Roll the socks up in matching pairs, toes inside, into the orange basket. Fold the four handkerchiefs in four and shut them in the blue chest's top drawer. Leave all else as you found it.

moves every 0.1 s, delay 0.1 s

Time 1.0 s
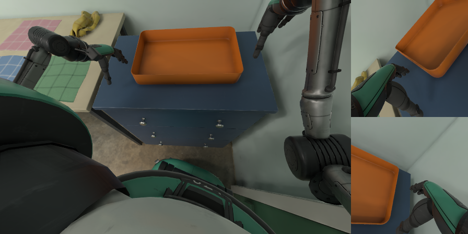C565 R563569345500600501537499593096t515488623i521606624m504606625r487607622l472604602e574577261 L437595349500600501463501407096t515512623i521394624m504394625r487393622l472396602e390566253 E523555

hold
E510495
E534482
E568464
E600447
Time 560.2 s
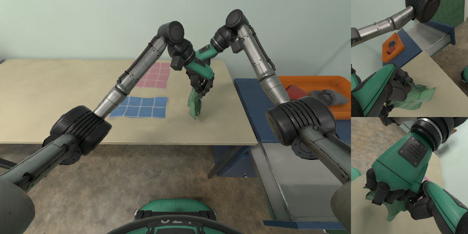C552 R527584366501600500400501500000t517546621i520559626m503557626r487550622l472552610e575561294 L527583344500600500400500500000t511448619i522448624m501441627r488449622l473449610e449567292 E500545

B453468501
B451467501
B452467501
L500500499 B454469500
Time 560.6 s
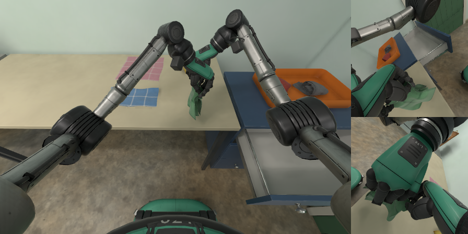C552 R526583366501600500400501500000t517546621i520559626m503557626r487550622l472552610e575561295 L527583344500600500400500500000t511448619i522448624m501441627r488449622l473449610e449568293 E500545

B457471500
B462474501
B469479501
B476484500
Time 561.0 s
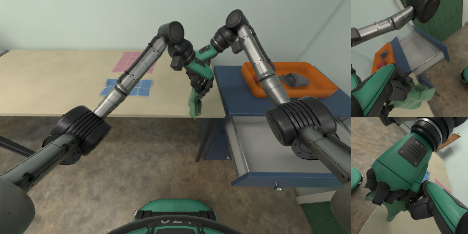C552 R527583366501600500400501500000t517546621i520559626m503557626r487550622l472552610e576561293 L527583344500600500400500500000t511448619i522448624m501441627r488449622l473449610e450568291 E500545

B483489500
B492494500
B498496499
B501492498
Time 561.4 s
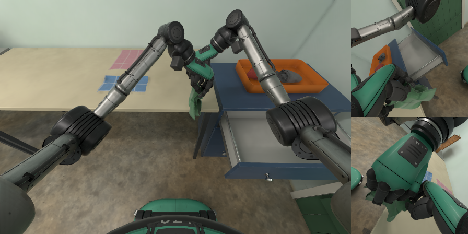C552 R526583366501600500400501500000t517546621i520559626m503557626r487550622l472552610e574561296 L527583344500600500400500500000t511448619i522448624m501441627r488449622l473449610e449568294 E500545

B502484497
B503476495
B503468492
B504462491
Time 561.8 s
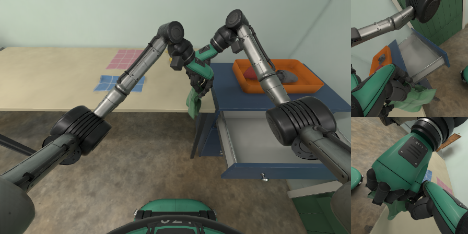C552 R527583366501600500400501500000t517546621i520559626m503557626r487550622l472552610e575561295 L527583344500600500400500500000t511448619i522448624m501441627r488450622l473449610e450568293 E500545

B505456490
B505450488
B505445487
B506440486
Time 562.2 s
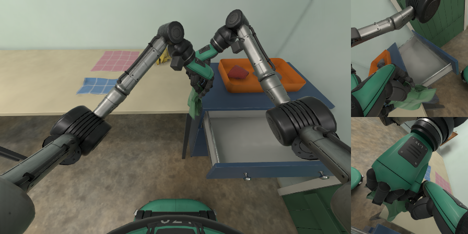C552 R527583366501600500400501500000t517546621i520559626m503557626r487550622l472552610e575561295 L527583344500600500400500500000t511448619i522448624m501441627r488450622l473449610e450568293 E500545

B506436485
B506434485
B506432484
B507430484
